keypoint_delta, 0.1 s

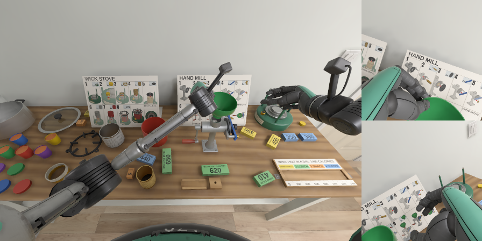R 299 289 388, -59 57 57, 70 1 71, 36, tips 15 21 124, 24 72 126, 6 72 125, -10 40 66, -21 39 60. L 124 335 471, 61 64 47, 58 5 -81, 0, tips 16 -40 124, 20 -53 126, 4 -53 125, -12 -48 121, -27 -49 110. Base. Head 0 46. Camera 649, 0 72 70, 100 0 0

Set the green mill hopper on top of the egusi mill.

R500500500496499496503500503t500500500i500500500m500501500r500500500l499500500 L500501498498503498498503498t504479491i500511495m501507497r500501499l500500500 B500500500
